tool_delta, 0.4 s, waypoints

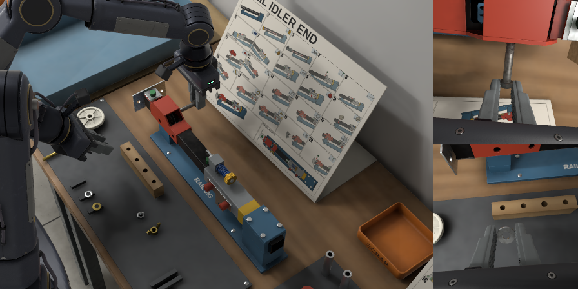R -243 1114 902, 52 79 34, 56 -1 -83, 23. L -44 1128 1042, 0 100 0, -57 0 82, 13. Base. Camera 1206, 0 78 63, 100 0 0

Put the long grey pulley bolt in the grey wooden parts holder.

R425498501501426499477 L487505471500500500487 B500500500
